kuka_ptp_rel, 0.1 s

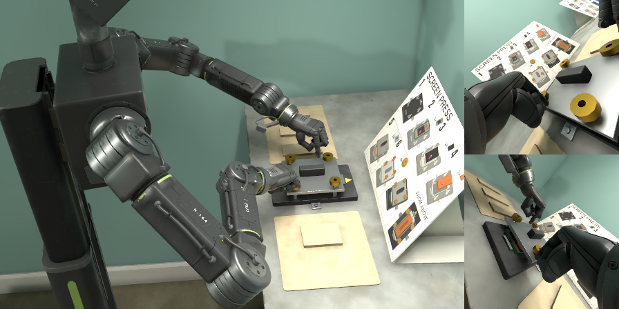R joints 41 39 -83 126 -13 -63 72, 433 -12 58, 39 18 -90, 81 40 43, 0, tips 18 37 67, 14 40 104, 5 36 63, -9 34 56, -19 32 50. L joints 47 50 -72 101 46 -19 16, 551 106 57, 30 -29 -91, -65 63 -42, 0, tips 18 -37 68, 15 -39 104, 5 -36 62, -9 -33 56, -19 -32 50. Torso joints 772. Base. Camera 144 -1102 992, 12 80 -59, 98 -19 -7

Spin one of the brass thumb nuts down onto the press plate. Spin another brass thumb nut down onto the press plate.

R: PTP_REL {A1 0.76, A2 -0.97, A3 0.56, A4 -1.93, A5 1.12, A6 0.98, A7 -0.45}
L: PTP_REL {A1 -0.10, A2 0.12, A3 0.06, A4 0.10, A5 -0.07, A6 0.13, A7 0.00}
SET_base({forward 0.2, left 0.3, turn_left 0.02})
